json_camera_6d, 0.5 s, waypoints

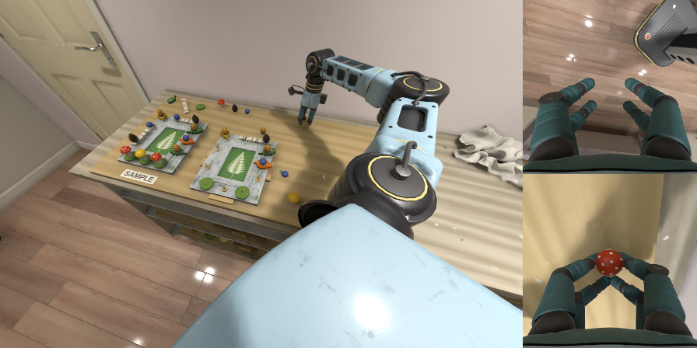R 185 -221 727, 0 60 80, 39 -74 55, 12, tips 18 -15 130, 19 13 130, -19 7 128, -19 -6 128. L -463 375 185, 0 60 80, 100 6 -4, 39, tips 19 27 131, 19 -28 131, -19 -28 131, -19 28 131. Base. Head -47 53. Camera 1343, 0 -60 -80
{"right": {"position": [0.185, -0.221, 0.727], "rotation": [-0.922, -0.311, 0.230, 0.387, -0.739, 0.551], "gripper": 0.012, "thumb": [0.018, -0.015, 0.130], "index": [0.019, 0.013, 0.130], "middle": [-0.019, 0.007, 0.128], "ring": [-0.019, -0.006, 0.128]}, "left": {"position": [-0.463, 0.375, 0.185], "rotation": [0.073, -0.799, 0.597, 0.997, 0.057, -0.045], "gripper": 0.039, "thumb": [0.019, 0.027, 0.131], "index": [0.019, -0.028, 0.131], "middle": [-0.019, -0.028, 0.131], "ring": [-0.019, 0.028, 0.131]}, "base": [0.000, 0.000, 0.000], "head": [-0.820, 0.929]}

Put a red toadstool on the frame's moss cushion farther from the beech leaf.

{"right": {"position": [0.048, -0.156, 0.603], "rotation": [-0.894, -0.361, 0.266, 0.448, -0.716, 0.536], "gripper": 0.000, "thumb": [0.018, -0.007, 0.127], "index": [0.019, 0.002, 0.126], "middle": [-0.019, 0.003, 0.126], "ring": [-0.019, -0.002, 0.126]}, "left": {"position": [-0.463, 0.375, 0.185], "rotation": [0.073, -0.799, 0.597, 0.997, 0.057, -0.045], "gripper": 0.039, "thumb": [0.019, 0.028, 0.131], "index": [0.019, -0.028, 0.132], "middle": [-0.019, -0.027, 0.131], "ring": [-0.019, 0.028, 0.131]}, "base": [0.000, 0.000, 0.000], "head": [-0.819, 0.929]}
